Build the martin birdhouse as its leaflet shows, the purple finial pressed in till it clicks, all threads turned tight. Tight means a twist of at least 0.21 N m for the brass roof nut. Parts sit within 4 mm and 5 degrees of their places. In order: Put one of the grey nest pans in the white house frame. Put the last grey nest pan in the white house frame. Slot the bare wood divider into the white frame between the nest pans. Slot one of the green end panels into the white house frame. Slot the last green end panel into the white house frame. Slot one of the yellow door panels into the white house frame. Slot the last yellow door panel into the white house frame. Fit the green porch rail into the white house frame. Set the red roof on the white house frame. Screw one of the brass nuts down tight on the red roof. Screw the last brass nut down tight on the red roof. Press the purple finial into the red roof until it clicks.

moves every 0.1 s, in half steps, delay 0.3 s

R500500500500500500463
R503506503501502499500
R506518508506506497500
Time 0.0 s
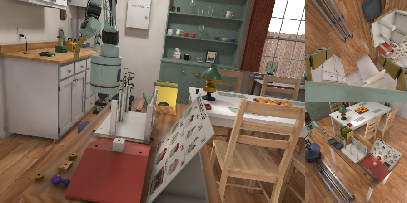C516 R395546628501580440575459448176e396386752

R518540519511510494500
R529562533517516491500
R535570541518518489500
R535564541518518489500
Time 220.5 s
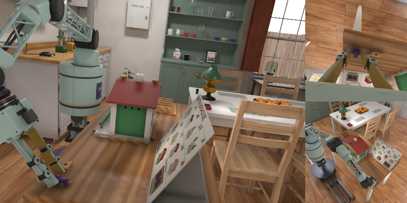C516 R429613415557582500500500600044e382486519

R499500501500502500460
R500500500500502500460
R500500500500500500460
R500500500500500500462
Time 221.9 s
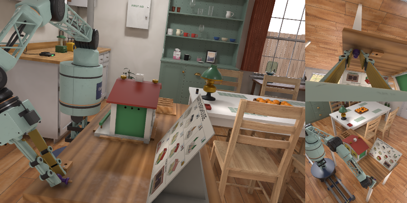C516 R430613416557582500501500600029e383485519

R549466597511484535500
R548470613511480541500
R545470622510476548500
R538466623507474551500
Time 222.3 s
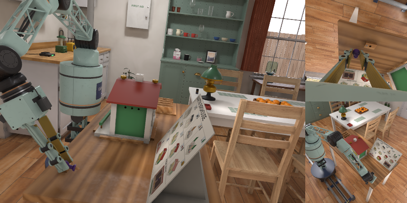C516 R435604424550587504497497600029e390471523

R531456622505472551500
R527448618500472550500
R522438617495470550500
R521430613490468548500
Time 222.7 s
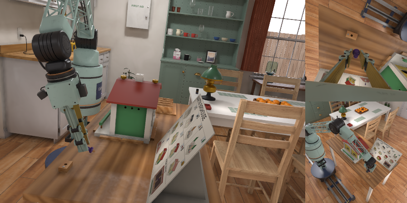C516 R444598448522597512485491598029e409450534

R519420605486466547500
R520414598484464543500
R523408593482460540500
R526406590479458538500
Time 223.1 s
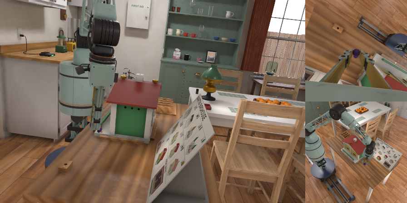C516 R449586472489599507468490594029e428428553

R534404587476458532500
R541404585475458526500
R548408583477456522500
R552412585478454518500
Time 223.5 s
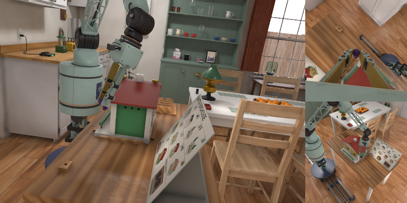C516 R454568491465592485445492583029e441408578

R557420589478452512500
R557428594482452508500
R557436600485452505500
R556446601487454502500
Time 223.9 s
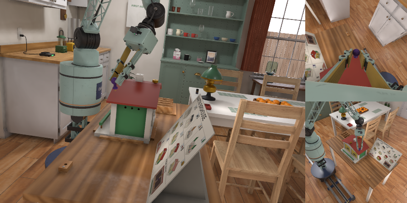C516 R463549509461581456422496563029e446392605

R553458610489454500500
R549472609492454500500
R537496595496462499500
R525514573501472499500
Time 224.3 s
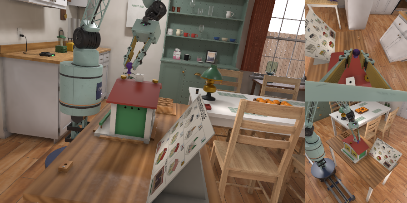C516 R475535529477571434405500532029e441379629

R516522545503482500500
R508518524503492500500
hold
R500504500503500500500
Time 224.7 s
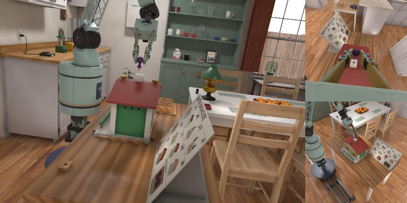C516 R484533549497567426400501505029e436374643

hold
hold
hold
hold
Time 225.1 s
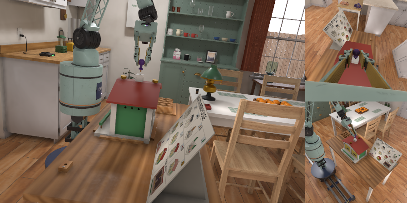C516 R485535552500568427400501501029e437374644

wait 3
R499508501500500497500
R496516502
R497518500500498497500
R499514499
